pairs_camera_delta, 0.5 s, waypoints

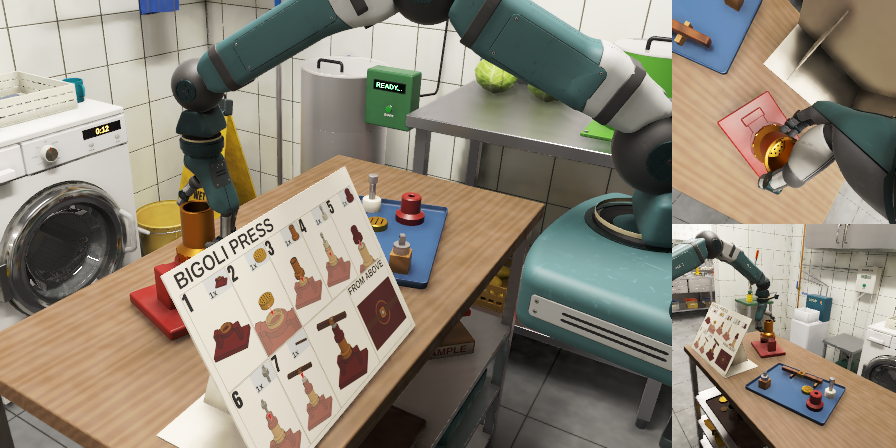R -223 -4 1043, -51 55 66, 63 76 -14, 72, tips 15 2 124, 21 90 125, 4 90 125. Base. Camera 617, 3 -90 -44

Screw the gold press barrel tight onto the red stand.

position x=+0 y=+0 z=+0 rotation rx=+0.2 ry=-6.7 rz=-3.3 grip=-19 thumb thumb_x=+0 thumb_y=+13 thumb_z=+0 index index_x=+0 index_y=-7 index_z=+0 middle middle_x=+0 middle_y=-3 middle_z=+0 | base forward=+0 left=+0 turn_left=+0.0
